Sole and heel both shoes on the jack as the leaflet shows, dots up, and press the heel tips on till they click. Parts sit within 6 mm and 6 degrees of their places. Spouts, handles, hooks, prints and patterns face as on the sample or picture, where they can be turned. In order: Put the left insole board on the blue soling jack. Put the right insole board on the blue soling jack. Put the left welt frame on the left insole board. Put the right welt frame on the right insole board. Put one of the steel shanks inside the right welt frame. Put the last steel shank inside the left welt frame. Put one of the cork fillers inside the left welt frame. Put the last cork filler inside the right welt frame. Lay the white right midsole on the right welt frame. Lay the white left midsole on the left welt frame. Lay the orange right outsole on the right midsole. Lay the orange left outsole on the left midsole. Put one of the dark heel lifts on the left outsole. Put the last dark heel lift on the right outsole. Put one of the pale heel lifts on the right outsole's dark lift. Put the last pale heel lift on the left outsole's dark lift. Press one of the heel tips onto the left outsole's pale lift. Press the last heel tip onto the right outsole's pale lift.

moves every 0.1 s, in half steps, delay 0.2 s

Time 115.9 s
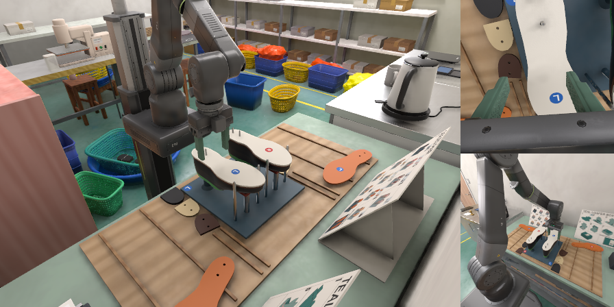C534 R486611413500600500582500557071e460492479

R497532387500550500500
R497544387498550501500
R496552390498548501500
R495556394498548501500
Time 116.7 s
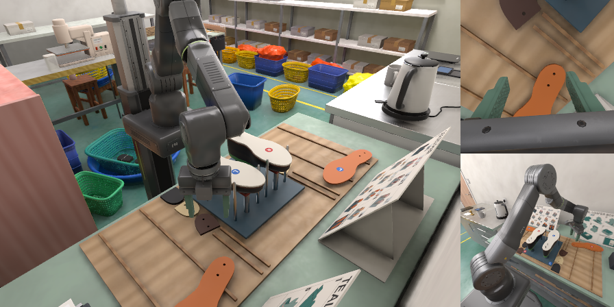C534 R484629366499600501599501489071e468519442

R497562409498542501500
R497556422498536501500
R500540444497526499500
R500524468497516499500
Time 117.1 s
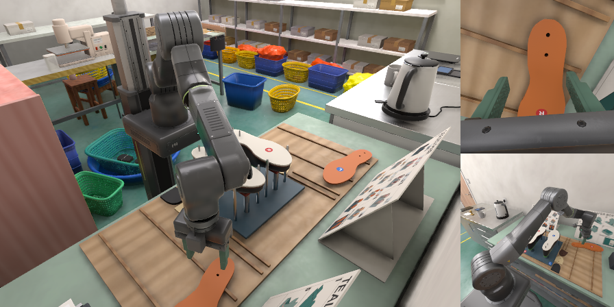C534 R484643347500600501592501460071e470541427

R501508487
hold
hold
R499498503
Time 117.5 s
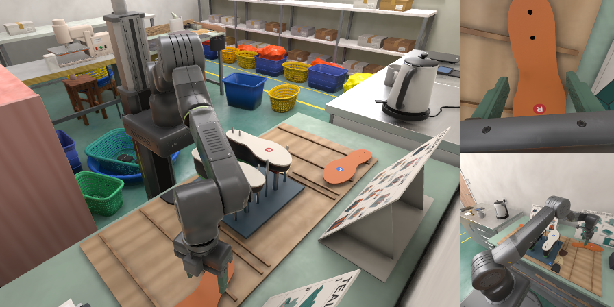C534 R484646342500600500588500453071e470547424

R499500503
R501518502
R501538502
R501548502
R498542501
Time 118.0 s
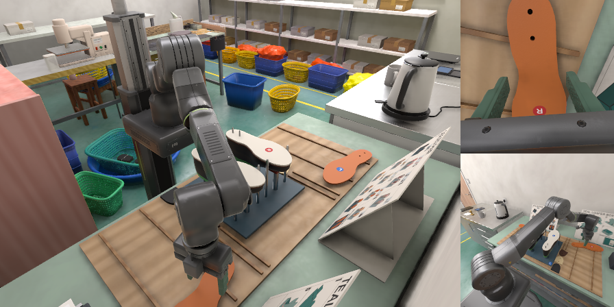C534 R484651342500600500588500453071e470549423

R499528503
R501512502
hold
hold
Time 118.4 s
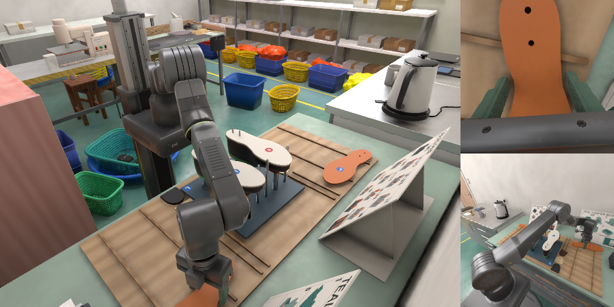C534 R484657342500600500588500453071e471553422

hold
hold
hold
R500496504
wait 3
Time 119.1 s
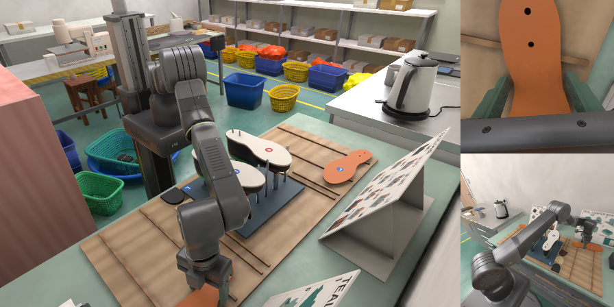C534 R484657342500600500588500453071e471553422

R501498502500500500495
hold
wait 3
R499498503500500500495
hold
